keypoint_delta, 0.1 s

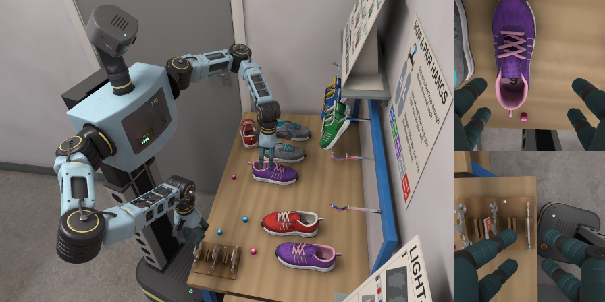R -221 914 596, -2 100 -8, -97 0 26, 26, tips 19 -21 131, 19 21 131, -19 21 131, -19 -21 131. L 56 908 933, -6 100 -2, -17 -3 -99, 87, tips 19 52 131, 19 -52 131, -19 -52 131, -19 52 131. Base. Camera 1835, -8 67 73, 99 12 0

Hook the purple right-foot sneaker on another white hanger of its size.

R500500500i500500500m500500500r500500500 L508506518495503504510496511t500500500i500500500m500500500r500500500 B500500500
